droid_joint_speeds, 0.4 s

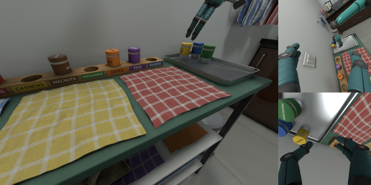R joints 46 93 -20 96 -81 73 75, 518 -443 135, 30 19 -94, -54 84 0, 63, tips 0 -41 145, 12 40 146, -12 39 147. L joints 148 53 -86 94 130 -31 46, 468 -160 499, 25 -87 -43, -78 8 -62, 126, tips 0 75 145, 12 -74 147, -12 -74 147. Torso joints 424. Base. Head -26 34. Camera 181 -39 176, 75 -37 -55, -44 -90 0

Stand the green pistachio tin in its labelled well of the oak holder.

[-0.19, 0.07, 0.07, -0.53, 0.25, 0.03, -0.69, 0.50, 0.000, 0.000, 0.000, 0.000, 0.000, 0.000, 0.000, 0.000, 0.000, 0.00, 0.00, 0.00, 0.00, 0.00, 0.00, 0.00, 0.00, 0.000, 0.000, 0.000, 0.000, 0.000, 0.000, 0.000, 0.000, 0.000, 0.000, 0.000, 0.000, 0.000, 0.00, 0.00]
